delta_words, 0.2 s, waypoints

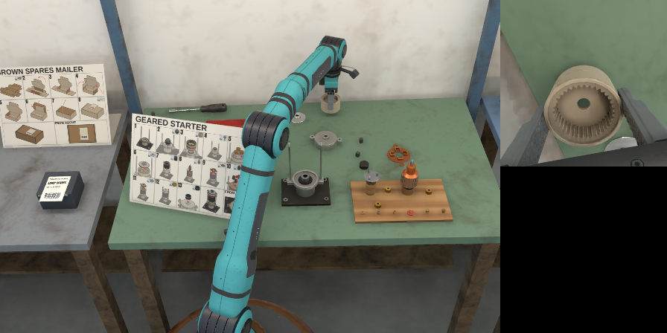R 214 1330 1772, 0 100 0, -12 0 -99, 71. Base. Camera 1391, -5 68 73, 100 7 0

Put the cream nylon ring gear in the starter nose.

R left 10 up 54 near 32 cw 3 close 10 B500500500
